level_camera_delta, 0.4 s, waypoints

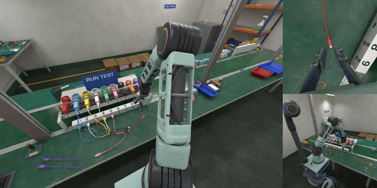R 19 643 512, 0 100 0, -85 0 53, 24. Base. Camera 716, 0 67 74, 100 0 0

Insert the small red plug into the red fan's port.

R490551489500501500500 B500500500
